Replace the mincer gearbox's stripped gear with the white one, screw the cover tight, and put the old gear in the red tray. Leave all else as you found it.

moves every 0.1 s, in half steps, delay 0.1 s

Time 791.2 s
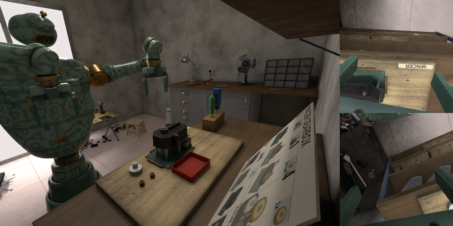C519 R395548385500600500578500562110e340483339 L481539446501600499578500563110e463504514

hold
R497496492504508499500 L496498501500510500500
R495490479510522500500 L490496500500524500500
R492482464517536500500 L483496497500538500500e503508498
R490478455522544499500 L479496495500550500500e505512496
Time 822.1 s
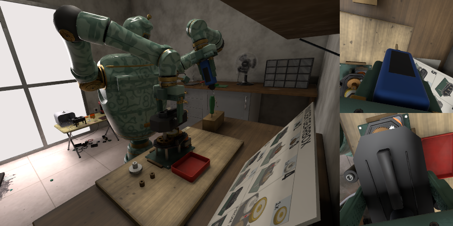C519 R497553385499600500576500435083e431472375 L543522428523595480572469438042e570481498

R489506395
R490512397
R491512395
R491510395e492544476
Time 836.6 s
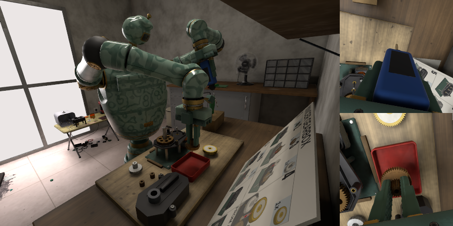C519 R516569368500600500576500435014e447493373 L543522427523595480572469438042e570481498

hold
R498498501
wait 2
R494522495
R489548488
R491568487
R492574489498500501500
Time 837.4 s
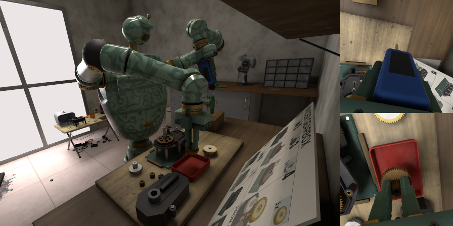C519 R515574366500600500576500435014e447496372 L543522427523595480572469438042e570481498

R495562496
R497542502
R498522501
hold
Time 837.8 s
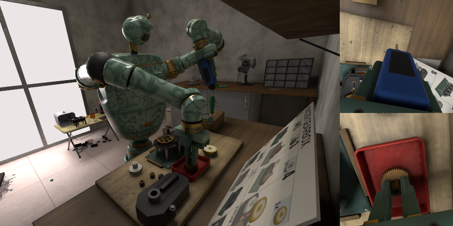C519 R514588365499600500576501435014e448504371 L543522427523595480572469438042e570481498

R498502501
hold
R500500500500500500500
hold
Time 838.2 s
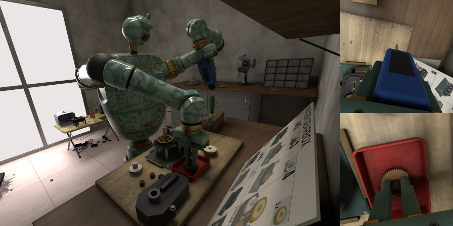C519 R514588365500600499576500435014e448504371 L543522427523595480572469438042e570481498

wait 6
R500498500500500500522
hold
hold
R497484502
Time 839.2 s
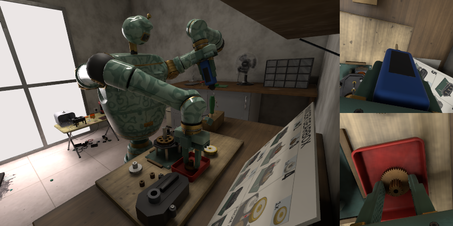C519 R515588365500600499576500435036e448504371 L543522427523595480572469438042e570481498

R497458502
R491434501
R481422501
R457432502
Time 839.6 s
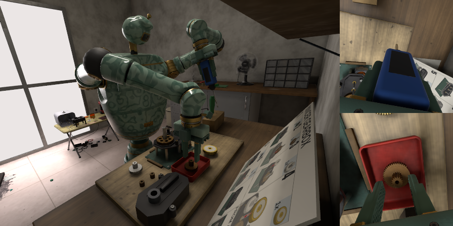C519 R514580365500600499576500435036e446499371 L543522427523595480572469438042e570481498

R425456502
R406478503
R398492502
R397498505
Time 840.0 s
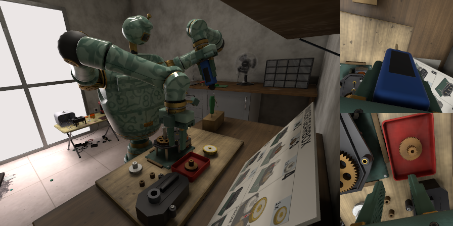C519 R500570365500600499576499435036e432489367 L543522427523595480572469438042e570481498

R397500505
R399500504
R402500504
R424508503503500500500
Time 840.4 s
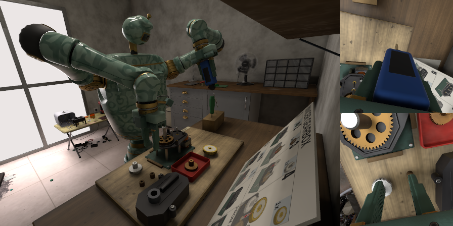C519 R478570366500600499576499435036e412485363 L543522427523595480572469438042e570481498

R451522503
R475524503
hold
hold
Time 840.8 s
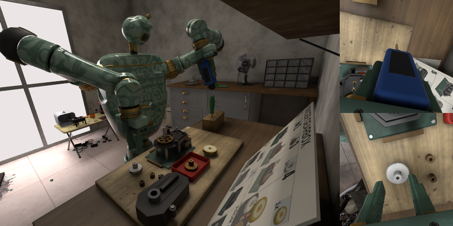C519 R466574366500600500576500435036e401487362 L543522427523595480572469438042e570481498

hold
R495528494
R491558487500498500500
R491564491
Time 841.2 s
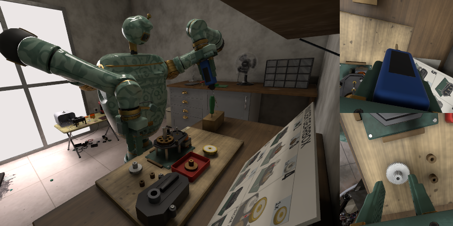C519 R466576366500600500576500435036e401488361 L543522428523595480572469438042e570481498

R495552496
R497528500
R498508501500500500500
hold
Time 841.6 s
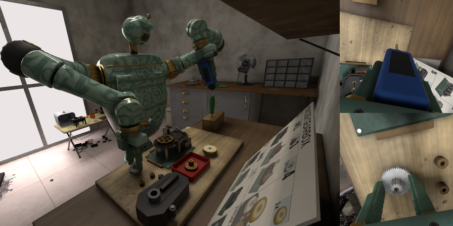C519 R465587364500600500576500435036e403495359 L543522427523595480572469438042e570481498

R500500500500500500464
hold
R500498503
hold
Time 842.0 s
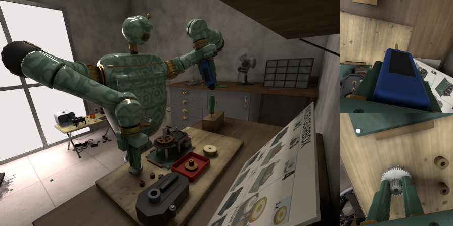C519 R465588364499600500576501435014e403495359 L543522427523595480572469438042e570481498

R500494500
R500470500
R500442500
R500422500
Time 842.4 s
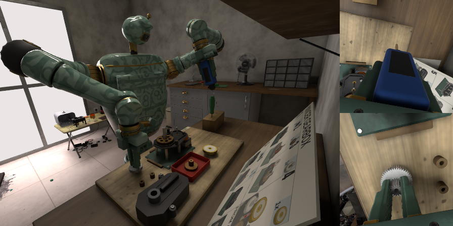C519 R465585364500600500576501435014e402494360 L543522427523595480572469438042e570481498

R500414500
R500412500
R505412504
R524420522
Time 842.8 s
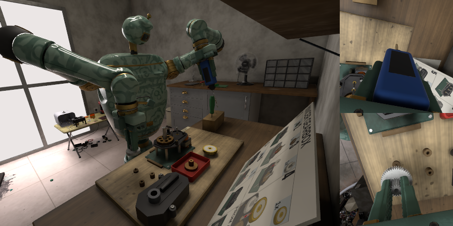C519 R465567364500600500576500435014e398484363 L543522427523595480572469438042e570481498

R546436543
R563462560
R572488569
R576498571
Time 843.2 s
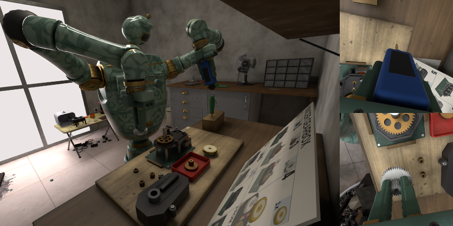C519 R474554373499600500576501435014e406475367 L543522427523595480572469438042e570481498

R576500571
R575500574
R575502574
R571512567
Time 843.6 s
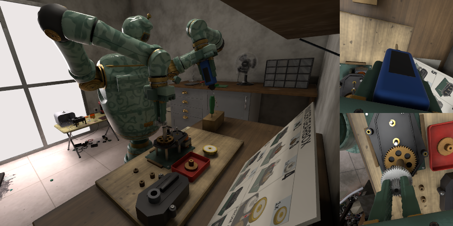C519 R491554388499600500576501435014e426472373 L543522427523595480572469438042e570481498

R560528560e576502541
R538540539e557506531
R517542517
R504526505
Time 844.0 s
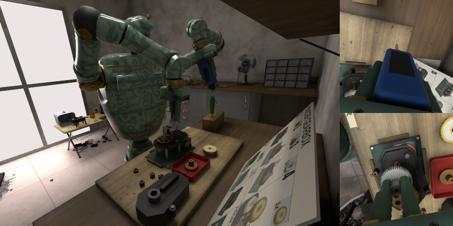C519 R504559401499600501576501435014e442472381 L543522427523595480572469438042e570481498

R498510501
hold
hold
hold
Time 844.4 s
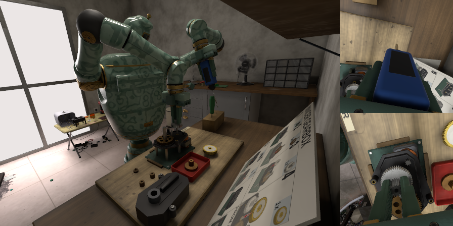C519 R504563401500600501576501435014e443474381 L543522427523595480572469438042e570481498

R500500497
R500502497
R500506500
R500510500
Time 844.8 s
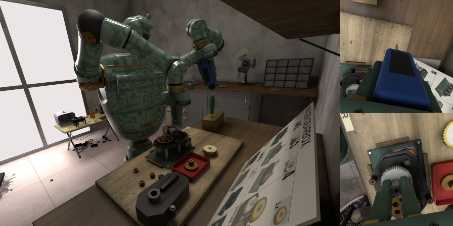C519 R504563401500600501576501435014e444474381 L543522427523595480572469438042e570481498

R500510500
R498510501
R500512500
R500512500
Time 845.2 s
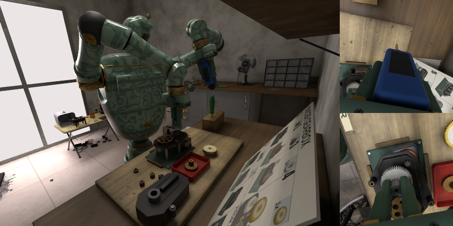C519 R504565401500600501576501435014e444475380 L543522427523595480572469438042e570481498

R500510500
R500510500
R500510500
R500510500
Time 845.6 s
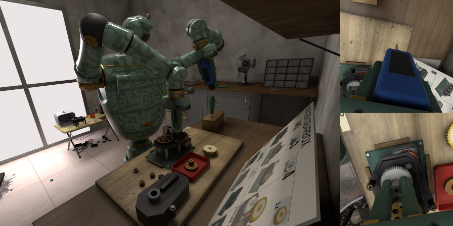C519 R504568401500600501576501435014e445477380 L543522427523595480572469438042e570481498

R500510500
R500510500
R500510500
R500510500
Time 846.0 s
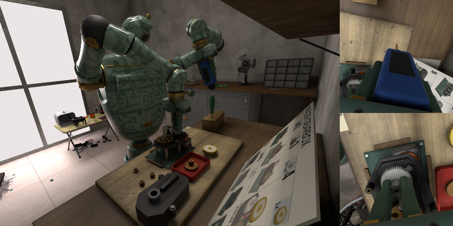C519 R504570401500600501576501435014e446478380 L543522427523595480572469438042e570481498

R500508500
R500504500
hold
hold
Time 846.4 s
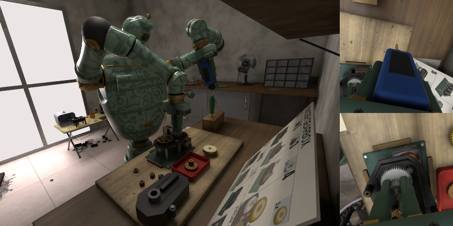C519 R504572401500600501576501435014e447479380 L543522427523595480572469438042e570481498

R500500500500500500522
hold
hold
hold
R498488501
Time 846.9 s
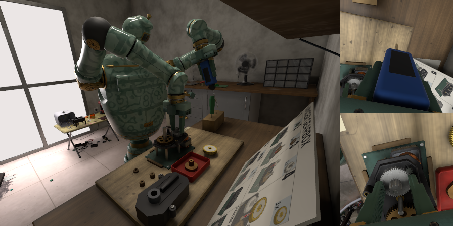C519 R505572401500600501576501435036e447479380 L543522427523595480572469438042e570481498

R503464500
R518450494500500500540
R543452484
R566468475498500501500
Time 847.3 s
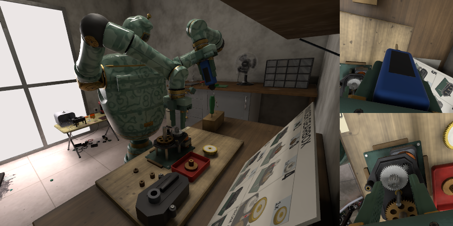C519 R506566400500600501576501435053e446476380 L543522427523595480572469438042e570481498

R579490470
R587506470
R588512469
R581522472e558572525
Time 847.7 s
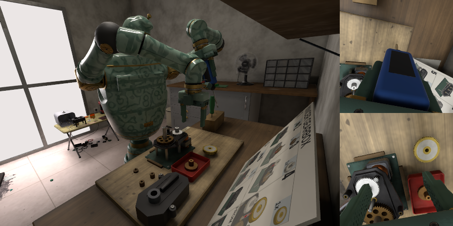C519 R523563394499600501576501435076e455483385 L543522427523595480572469438042e570481498

R562542477498502497500e547582518
R543556484e535580512
R521552492
R506540498
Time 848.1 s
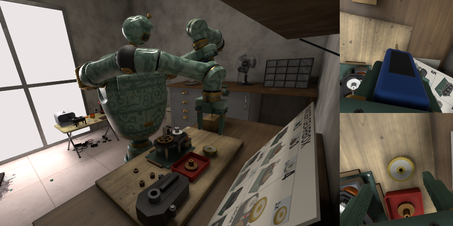C519 R537570389499600501576501435076e466500389 L543522427523595480572469438042e570481498

hold
hold
hold
R495518496
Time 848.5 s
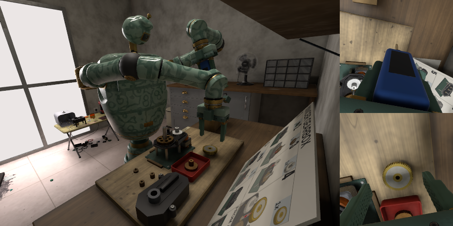C519 R538575388500600500576500435076e467504389 L543522427523595480572469438042e570481498

R491536491
R490548490
R493552493
R496546498
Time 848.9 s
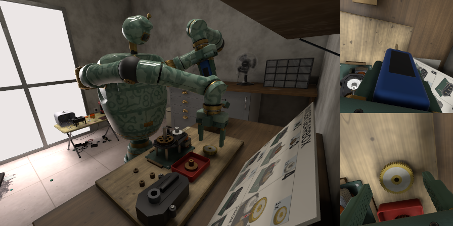C519 R537582387500600500576500435076e466508388 L543522427523595480572469438042e570481498

R497534500
R500516500
hold
hold
